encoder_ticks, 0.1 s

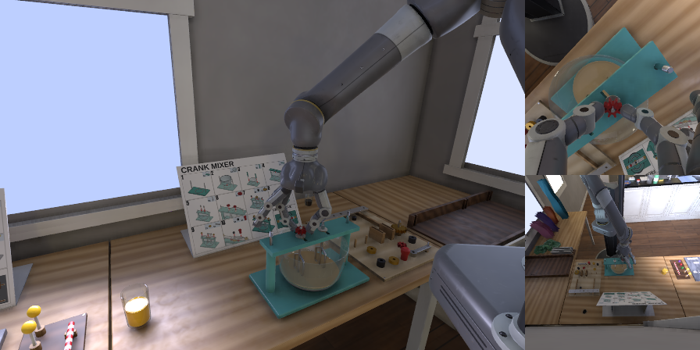R joints -24 26 38 113 -37 56 -19, 335 400 988, 0 -1 -100, 21 98 -1, 22, tips 0 -24 176, 30 110 168, 0 22 178, -30 110 168. Torso joints 782. Base. Camera -318 446 1342, 94 8 -32, 9 -100 1
1777,2345,2481,3335,1632,2688,1830,22,0,-24,176,30,110,168,0,22,178,-30,110,168,782,0,0,2048

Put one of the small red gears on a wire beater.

1777,2346,2480,3335,1631,2685,1832,6,0,-21,175,30,109,168,0,17,177,-30,110,168,782,0,0,2048
